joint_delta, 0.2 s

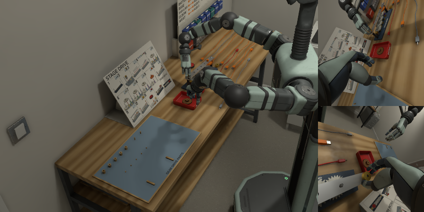R joints 114 28 -7 57 -63 -59 -65, 538 -299 101, 0 0 -100, -4 100 0, 28, tips 12 19 104, 20 60 106, 5 60 105, -8 34 55. L joints 110 24 73 100 42 -6 -71, 497 -24 138, 0 0 -100, -45 89 0, 40, tips 13 -13 105, 20 -65 105, 6 -66 106, -9 -34 55. Torso joints 744. Base. Camera 479 1378 1203, 11 -78 -62, -99 -9 -7

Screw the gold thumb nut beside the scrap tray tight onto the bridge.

R410532710372572236352499t500500500i500500500m500500500r500500500 L500501500501500500500501t500501500i500500500m500500500r500500500 B500500500
